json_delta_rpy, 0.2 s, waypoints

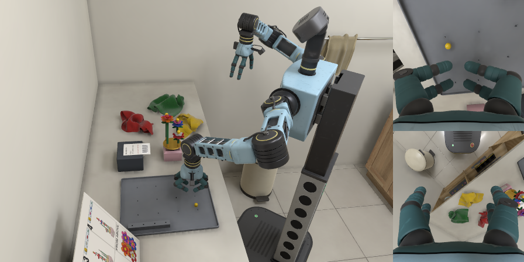R 344 -51 1189, 0 0 -100, 0 100 0, 112, tips 19 -66 131, 19 66 131, -19 66 131, -19 -66 131. L 273 468 906, 0 -1 -100, 84 54 0, 17, tips 19 16 109, 19 -17 109, -19 -16 109, -19 16 109. Base. Camera -180 1256 1855, 40 -70 -59, -85 -53 6

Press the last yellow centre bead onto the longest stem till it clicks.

{"right": {"position": {"x": 0.1, "y": 0.0, "z": 0.0}, "rotation": {"roll": 0.0, "pitch": -0.1, "yaw": 0.0}}, "left": {"position": {"x": -35.0, "y": 18.8, "z": -35.3}, "rotation": {"roll": 0.2, "pitch": 0.4, "yaw": 2.7}, "thumb": {"thumb_x": 0.0, "thumb_y": 0.1, "thumb_z": 0.0}, "index": {"index_x": 0.0, "index_y": 0.4, "index_z": -0.2}, "middle": {"middle_x": 0.0, "middle_y": -0.1, "middle_z": -0.1}, "ring": {"ring_x": 0.0, "ring_y": 0.1, "ring_z": -0.1}}}
